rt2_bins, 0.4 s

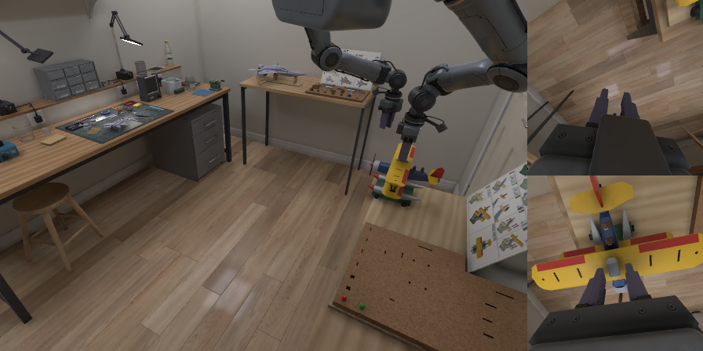R 359 -72 1013, 0 1 -100, -81 -59 -1, 36. L 533 199 990, 0 0 -100, -100 -5 0, 26. Base. Camera -507 -730 1534, 35 76 -55, 91 -41 1

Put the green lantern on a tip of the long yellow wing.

0 83 92 140 128 129 68 184 128 128 128 128 128 128 185 128 128 128
